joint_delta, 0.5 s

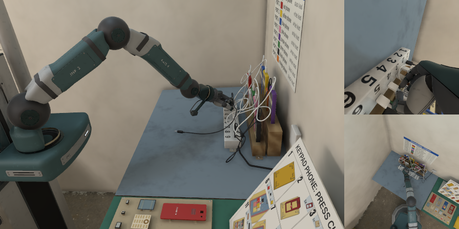R joints -36 54 88 -22 -75, 677 406 66, 85 -11 -52, 6 99 -12, 4, tips 17 33 107, 18 61 108, 6 43 74. Torso joints 624. Base. Camera 611 -655 606, -17 87 -46, 99 13 -11

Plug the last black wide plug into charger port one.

R503506489505498501t500501500i500500500m500500500 B500500500
